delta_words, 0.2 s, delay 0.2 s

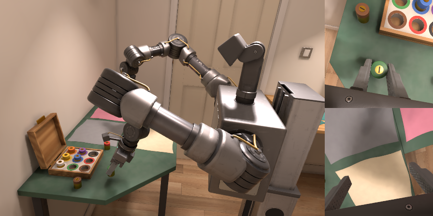R -148 491 1127, 0 100 0, 20 0 98, 110. L -161 587 721, -47 88 4, 8 0 100, 28. Base. Camera 642, 3 40 92, 100 -7 0

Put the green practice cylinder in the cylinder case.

R right 0 L left 50 up 15 away 10 tipaway 0 close 28
